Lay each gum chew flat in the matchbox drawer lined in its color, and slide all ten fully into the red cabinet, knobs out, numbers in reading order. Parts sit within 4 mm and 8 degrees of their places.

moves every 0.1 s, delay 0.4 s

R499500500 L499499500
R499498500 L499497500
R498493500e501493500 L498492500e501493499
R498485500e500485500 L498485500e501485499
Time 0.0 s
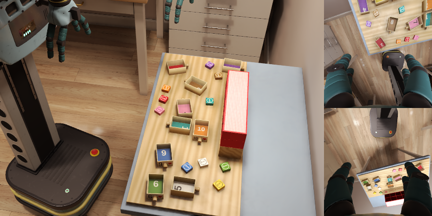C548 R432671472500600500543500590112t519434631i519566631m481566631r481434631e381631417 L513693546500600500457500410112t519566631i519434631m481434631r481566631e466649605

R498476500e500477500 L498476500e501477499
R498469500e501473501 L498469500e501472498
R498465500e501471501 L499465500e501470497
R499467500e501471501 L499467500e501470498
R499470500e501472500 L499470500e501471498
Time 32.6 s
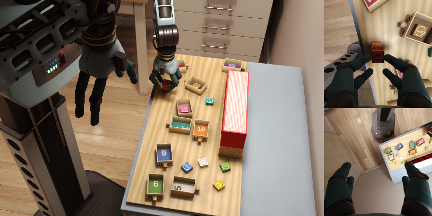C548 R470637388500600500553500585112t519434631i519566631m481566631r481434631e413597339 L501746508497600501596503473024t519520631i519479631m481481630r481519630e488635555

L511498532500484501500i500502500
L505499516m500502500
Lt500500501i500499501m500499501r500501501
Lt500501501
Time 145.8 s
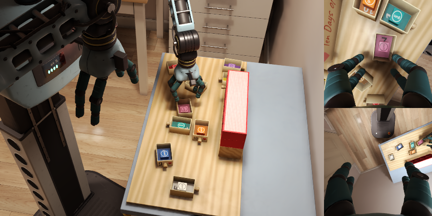C548 R470637388500600500553500585112t519434631i519566631m481566631r481434631e413597340 L517747494502600494401501487060t519538631i519462631m481462631r481538631e497640550

hold
L499505500
L498510500
L498515500
L499517500
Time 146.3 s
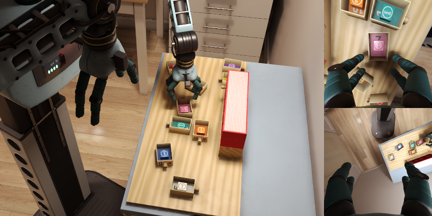C548 R470637388500600500553500585112t519434631i519566631m481566631r481434631e413597340 L516747494501600494400500492060t519538631i519462631m481462631r481538631e497640550

L499516500
L499513500t500495500i500505500m500505500r500495500
hold
Lt500495500i500505500m500505500r500495500
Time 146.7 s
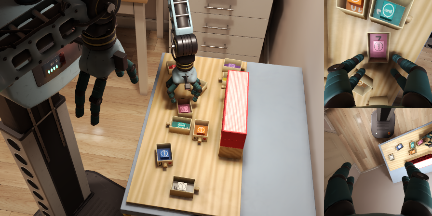C548 R470637388500600500553500585112t519434631i519566631m481566631r481434631e413597340 L516750494501600494400500492060t519538631i519462631m481462631r481538631e498641549

Lt500495500i500505500m500505500r500495500
Lt500495500i500505500m500505500r500495500
Li500505500m500505500
Lt500498500r500497500
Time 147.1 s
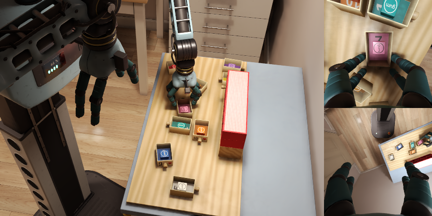C548 R470637388500600500553500585112t519434631i519566631m481566631r481434631e413597340 L516755494501600495400500492051t519533631i519466631m481466631r481534631e500644547

Lt500495499i500509499m500507499r500493499
L499498500
L499493500t500493499i500510499m500507499r500493499
L499486500t500493499i500510498r500495499
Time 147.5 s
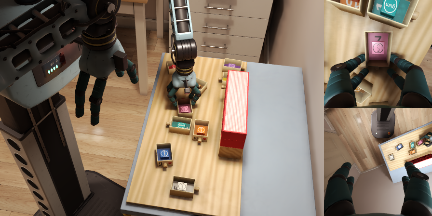C548 R470637388500600500553500585112t519434631i519566631m481566631r481434631e413597340 L516755494501600494400500492047t519531631i519468631m481471631r481530631e500644547

L498477500m500503499
L499471500500499500500r500499499
L501471499499493500500t500495499i500508499m500498500r500501500
L505477498499485500500t500496499i500507499r500503500
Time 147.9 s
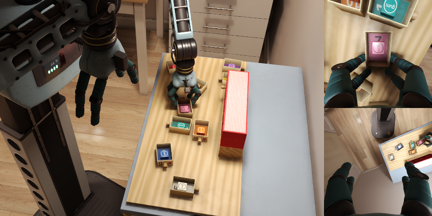C548 R470637388500600500553500585112t519434631i519566631m481566631r481434631e413597340 L516753495501600494400500492045t519530631i519469631m481478630r481522630e499643548

L508485497499474500500i500506499m500496501r500504501
L512491495499466500500i500507499m500498501r500502501
L513494494499461499500t500494499i500510498m500501500r500498500
L514496494499461499500t500493499m500503499
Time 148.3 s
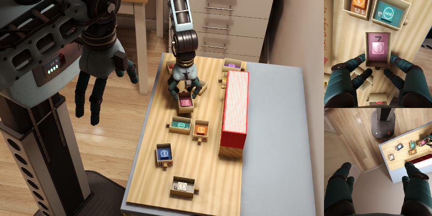C548 R470637388500600500553500585112t519434631i519566631m481566631r481434631e413597340 L517745494501600494401501488045t519530631i519469631m481479630r481521629e496639550

L513496494499462499500i500511498
L513496493499464499500i500510498
L512496493499466499500
L512496493499468499500
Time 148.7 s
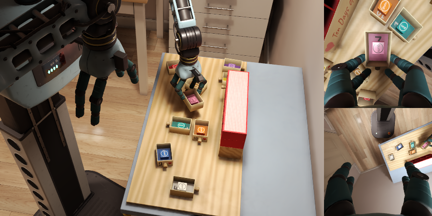C548 R470637388500600500553500585112t519434631i519566631m481566631r481434631e413597340 L521742493504600494412500453045t519530631i519469631m481477630r481523630e496638551

L512496492499469498500t500495499i500509498m500499500r500501500
L512497492500469498500i500508499m500498501
L512497493500471498500
L511497493500474499500i500509499
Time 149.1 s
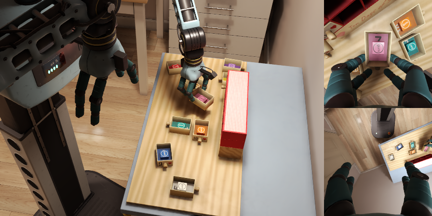C548 R470637388500600500553500585112t519434631i519566631m481566631r481434631e413597340 L525741491507600495437500422045t519530631i519469631m481479629r481521630e497639550

L509497494500480499500t500494499i500511498m500501499r500499499
L506498496500486499500m500502499
L502498498500492499500r500499500
hold
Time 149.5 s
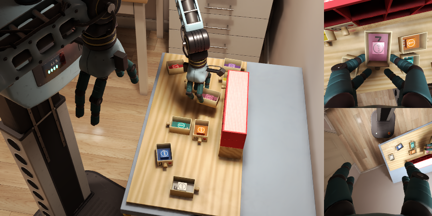C548 R470637388500600500553500585112t519434631i519566631m481566631r481434631e413597340 L530740489510600498470501405045t519530631i519468631m481477630r481522630e500641547

L499499500
hold
hold
hold
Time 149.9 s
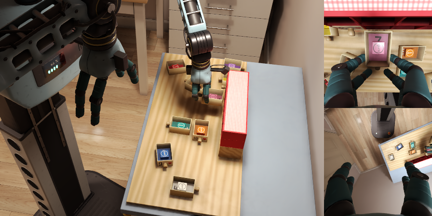C548 R470637388500600500553500585112t519434631i519566631m481566631r481434631e413597340 L532740488510599499482501402045t519530631i519469631m481479629r481521629e501642546

L501498498i500509498m500499500r500501500
L504498497501499500500
L508498497
L510499497
L513499497i500510498m500501500r500499500
L516499496
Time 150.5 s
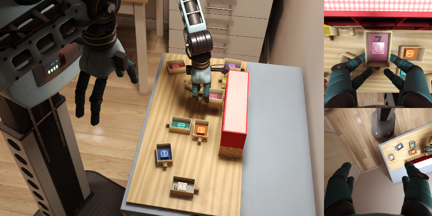C548 R470637388500600500553500585112t519434631i519566631m481566631r481434631e413597340 L532740488511599499483501401045t519530631i519469631m481479629r481521630e502642546

L519499496
L519499496
L517499497
L513499498t500495500i500508499
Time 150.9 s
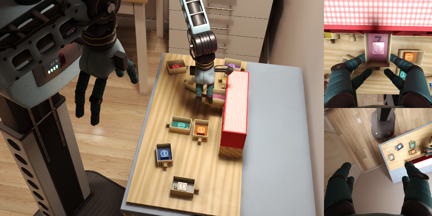C548 R470637388500600500553500585112t519434631i519566631m481566631r481434631e413597340 L536740487510599500484502401045t519530631i519469631m481478629r481522630e503643544

L507499498t500498500i500503500
Lt500501500i500499500m500499500r500501500
Lt500503500i500497500m500496500r500504500
Lt500505500i500495500m500494500r500506500
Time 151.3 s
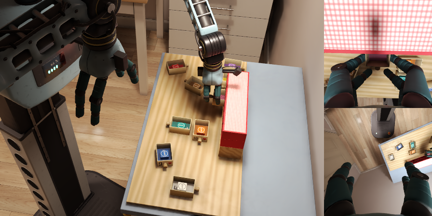C548 R470637388500600500553500585112t519434631i519566631m481566631r481434631e413597340 L543740486510599500484502401045t519530631i519469631m481479629r481521630e505645542

L499499500t500508500i500492500m500487501r500513501
Lt500505500i500495500m500488501r500512501
Lt500502500i500499500m500490501r500510501
L497499500
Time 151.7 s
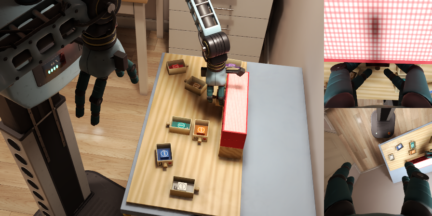C548 R470637388500600500553500585112t519434631i519566631m481566631r481434631e413597340 L544740485510599500484502401049t519532631i519467631m481478629r481522630e506645542

L488499502500500499500m500497501
L479500503499500498500
L477500504499500497500
L479501502499500497500
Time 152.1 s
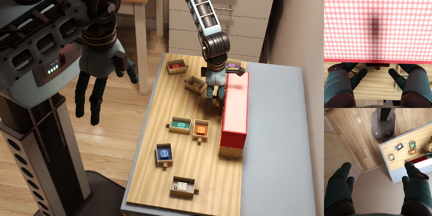C548 R470637388500600500553500585112t519434631i519566631m481566631r481434631e413597340 L544740485510599500484502401061t519538631i519461631m481466630r481534631e506645542

L481502498499500497500
L481503492499501497500
L481505485499501496500
L483506478499501496500
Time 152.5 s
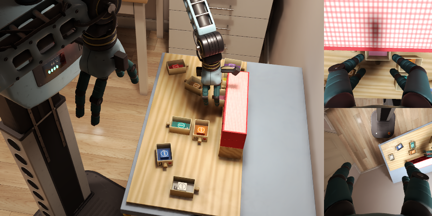C548 R470637388500600500553500585112t519434631i519566631m481566631r481434631e413597340 L540740486512599499484501401059t519538631i519462631m481463631r481536631e504644544

L490505479
L498503483499500498500
L508501489
L515500493499500499500
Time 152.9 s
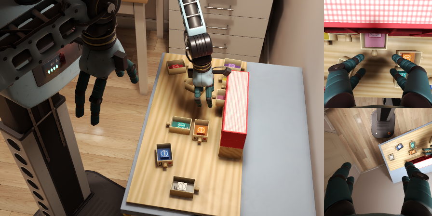C548 R470637388500600500553500585112t519434631i519566631m481566631r481434631e413597340 L533741483517599498483501401059t519538631i519462631m481463631r481536631e504645544

L519499495
L520499496
L515498497
hold
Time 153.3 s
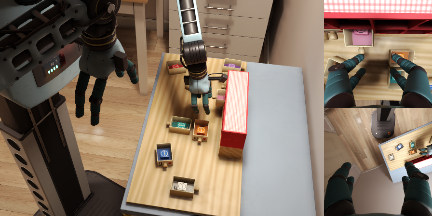C548 R470637388500600500553500585112t519434631i519566631m481566631r481434631e413597340 L533742478519598497483501401059t519538631i519462631m481463631r481536631e506647541

L502499499
hold
Li500501500
hold
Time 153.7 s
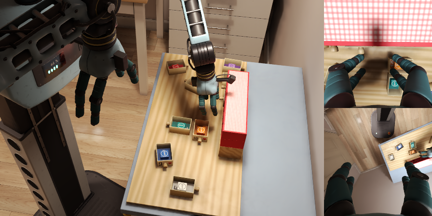C548 R470637388500600500553500585112t519434631i519566631m481566631r481434631e413597340 L539742477519598497483500401059t519538631i519462631m481463631r481536631e507648540

L498499498500499500500
L494499496500496500500i500502500
L485500488500487501500i500501500m500499500r500502500
L473502478501475502500
L462503467500462503500i500499500e516520473
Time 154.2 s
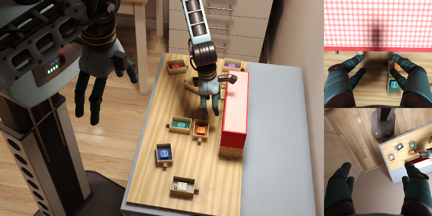C548 R470637388500600500553500585112t519434631i519566631m481566631r481434631e413597340 L540742477519598497483500401059t519538631i519462631m481463631r481536631e507648540

L455504457500454503500t500501500e520525463
L454504451499449503500
L455504448499447504500
L457504447498446504500
